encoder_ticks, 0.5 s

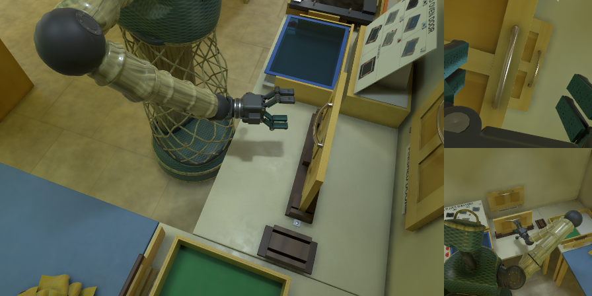R joints 117 42 21 130 -60 63 61, 673 -117 252, 74 67 1, -1 -1 100, 112. Torso joints 796. Camera 952 -695 1003, -37 38 -85, 71 70 0
3375,2524,2285,3522,1368,2761,2745,112,796

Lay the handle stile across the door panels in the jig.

3385,2533,2273,3521,1328,2744,2769,112,796
